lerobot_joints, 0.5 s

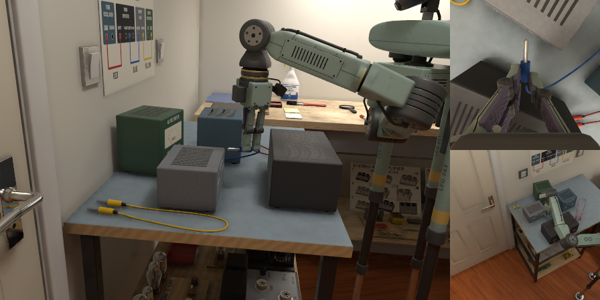R joints -64 108 70 94 -109 -106 -45, 703 118 126, 2 0 -100, 16 -99 0, 12. Torso joints 610. Base. Camera 987 935 386, -25 -92 -31, -97 25 4
{"j1.pos": -64.3, "j2.pos": 108.2, "j3.pos": 70.2, "j4.pos": 93.8, "j5.pos": -109.5, "j6.pos": -106.5, "j7.pos": -44.9, "grip.pos": 10, "t1.pos": 609.8, "forward.pos": 0.0, "left.pos": 0.0, "turn_left.pos": 0.0}

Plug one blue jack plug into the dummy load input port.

{"j1.pos": -69.6, "j2.pos": 104.5, "j3.pos": 76.0, "j4.pos": 89.5, "j5.pos": -104.3, "j6.pos": -101.1, "j7.pos": -8.1, "grip.pos": 0, "t1.pos": 609.4, "forward.pos": 0.0, "left.pos": 0.0, "turn_left.pos": 0.0}
